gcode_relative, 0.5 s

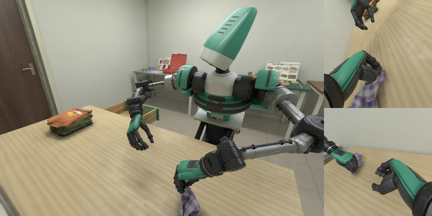R 531 -163 909, -2 68 -73, 99 9 5, 31, tips 15 24 125, 21 69 125, 4 70 125, -13 70 122, -27 72 110. L 568 34 830, -3 -6 -100, -10 99 -6, 0, tips 16 -48 121, 20 -56 125, 4 -55 125, -13 -51 121, -27 -53 109. Base. Camera 940 172 1286, -78 -50 -38, -54 84 -1

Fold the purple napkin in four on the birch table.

T1 G91 G1 X0.0 Y0.0 Z0.0 A0.0 B0.0 C0.0 S31.3
T2 G91 G1 X9.8 Y10.9 Z35.7 A-0.8 B-0.7 C5.8 S0.0
